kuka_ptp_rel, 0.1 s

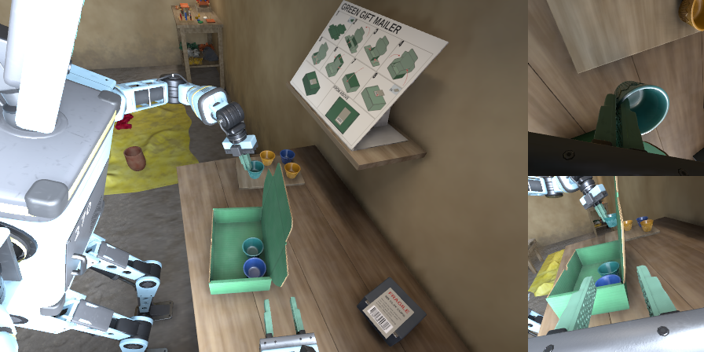R joints 92 53 -91 69 -7 70 -110, 545 -232 938, 0 99 -14, 100 0 0, 50. L joints 89 59 -69 114 -110 79 -62, 506 272 914, 28 -13 -95, 86 -40 31, 3. Torso joints 432. Base. Camera 445 -442 1553, 12 71 -69, 99 -11 6

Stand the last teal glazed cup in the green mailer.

R: PTP_REL {A1 0.00, A2 0.03, A3 0.00, A4 0.06, A5 0.00, A6 -0.03, A7 0.00}
L: PTP_REL {A1 -0.23, A2 -1.09, A3 -0.32, A4 2.84, A5 -0.74, A6 0.72, A7 1.05}
L: GRIP(0.0)
